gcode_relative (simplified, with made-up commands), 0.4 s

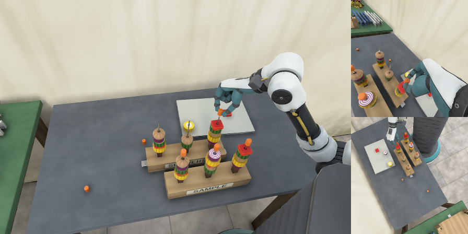R 417 -235 265, 10 29 -95, 94 -34 -1, 4, tips 17 32 124, 16 60 126, 6 44 67, -10 42 60, -22 40 54. Base. Camera 327 265 791, 29 -58 -76, -87 -48 4

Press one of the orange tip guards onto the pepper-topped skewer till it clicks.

G91 G1 X-0.9 Y-0.6 Z-8.0 A-1.5 B-1.3 C-0.5 S0.0
